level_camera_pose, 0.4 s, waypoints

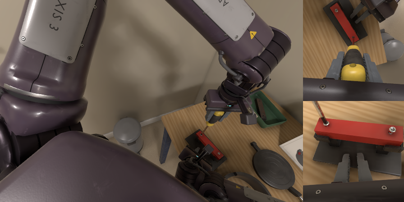R 208 623 185, 49 69 54, 74 0 -67, 13. L 215 426 243, 0 100 0, -100 0 5, 33. Base. Camera 1507, 0 81 59, 100 0 0
R552656296549569554574500433013 L554606311500600500400500505033 B500500500

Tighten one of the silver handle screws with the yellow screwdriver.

R552658296548569554575499434013 L554606311500600500423500436000
